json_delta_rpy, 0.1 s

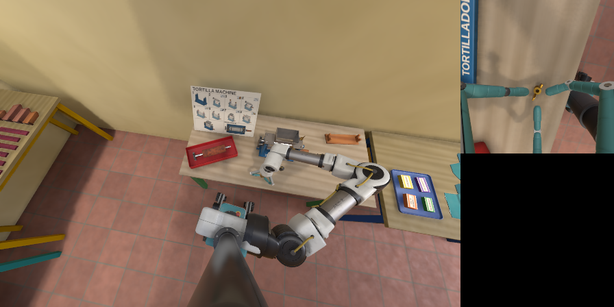R 360 -124 12, 0 -1 -100, -98 20 0, 36, tips 0 -24 167, 21 12 167, -21 12 167. Base. Camera 83 9 1017, 34 11 -93, 28 -96 0

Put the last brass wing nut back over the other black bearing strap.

{"arm": {"position": {"x": -0.1, "y": -0.3, "z": -7.3}}}
